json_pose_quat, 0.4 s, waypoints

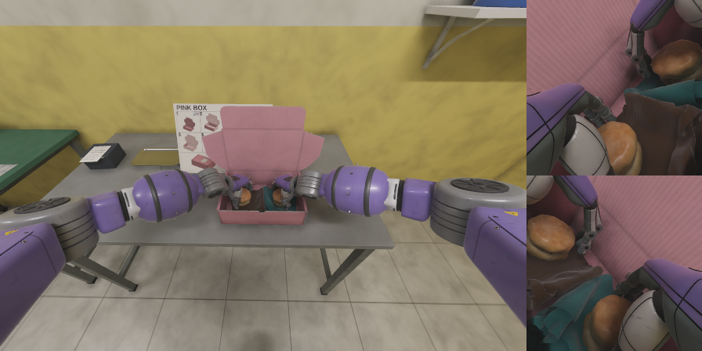R 569 -69 30, 7 4 -100, 90 43 8, 80, tips 15 -1 124, 21 94 126, 4 94 125, -12 94 122. L 571 77 29, 7 -4 -100, -88 47 -8, 79, tips 15 1 125, 21 -94 126, 4 -94 125, -13 -95 121. Base. Head 0 45. Camera 138 0 580, 71 0 -71, 0 -100 0
{"right": {"position": [0.569, -0.069, 0.030], "rotation": [0.020, 0.532, 0.846, 0.035], "gripper": 0.080, "thumb": [0.015, -0.001, 0.124], "index": [0.021, 0.094, 0.126], "middle": [0.004, 0.094, 0.125], "ring": [-0.012, 0.094, 0.122]}, "left": {"position": [0.571, 0.077, 0.029], "rotation": [0.020, -0.514, 0.857, -0.035], "gripper": 0.079, "thumb": [0.015, 0.001, 0.125], "index": [0.021, -0.094, 0.126], "middle": [0.004, -0.094, 0.125], "ring": [-0.013, -0.095, 0.121]}, "base": [0.000, 0.000, 0.000], "head": [-0.002, 0.784]}

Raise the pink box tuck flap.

{"right": {"position": [0.569, -0.069, 0.051], "gripper": 0.081, "thumb": [0.015, -0.001, 0.125], "ring": [-0.012, 0.095, 0.122]}, "left": {"position": [0.571, 0.076, 0.051], "gripper": 0.080, "thumb": [0.015, 0.000, 0.125], "index": [0.021, -0.093, 0.126]}}
